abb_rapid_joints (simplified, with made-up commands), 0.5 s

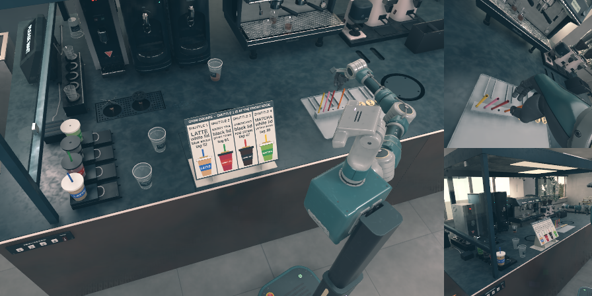R joints 69 66 -61 59 63 -58 26, 619 -591 222, 1 1 -100, 85 -53 0, 18, tips 15 30 124, 24 63 126, 6 63 125, -10 40 66, -21 39 59. Torso joints 853. Base. Camera -283 684 1438, 55 -34 -77, -53 -85 0
MoveAbsJ [68.6,66.2,-61.5,58.7,63.1,-58.5,25.9], v10, fine, tool0;
g_MoveTo 17.8;
Set_thumb [14.7,30.5,124.4];
Set_index [24.0,63.5,125.7];
Set_middle [6.5,63.1,125.0];
Set_ring [-9.6,40.2,65.6];
Set_little [-21.4,39.0,59.2];
Set_torso [853.4];
Set_base [0.0,0.0,0.0];

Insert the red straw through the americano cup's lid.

MoveAbsJ [67.3,65.0,-61.6,57.4,62.5,-56.7,26.4], v20, fine, tool0;
g_MoveTo 18.4;
Set_thumb [14.7,30.3,124.4];
Set_middle [6.5,63.5,125.1];
Set_ring [-9.7,40.2,65.7];
Set_little [-21.2,39.1,58.8];
Set_base [0.2,0.2,0.0];
